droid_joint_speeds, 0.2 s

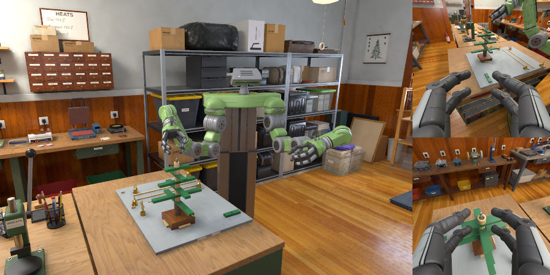R joints 46 17 73 59 91 -129 111, 570 -457 366, 83 13 -54, 15 -99 0, 36, tips 18 -26 147, 18 26 147, -18 27 147, -18 -26 147. L joints 14 41 52 28 133 -145 83, 631 99 321, 2 -92 -39, -100 -3 0, 38, tips 18 27 147, 18 -27 147, -18 -27 147, -18 27 147. Torso joints 656. Base. Camera 1832 -463 749, -96 11 -25, 12 99 0

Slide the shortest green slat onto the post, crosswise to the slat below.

[0.01, -0.01, 0.03, -0.01, 0.03, -0.03, 0.03, 0.72, 0.000, 0.000, 0.000, 0.000, 0.000, 0.000, 0.000, 0.000, 0.000, 0.000, 0.000, 0.000, 0.00, -0.01, 0.01, 0.00, 0.00, 0.00, 0.00, 0.70, 0.000, 0.000, 0.000, 0.000, 0.000, 0.000, 0.000, 0.000, 0.000, 0.000, 0.000, 0.000, 0.000, 0.000, 0.000, 0.00]
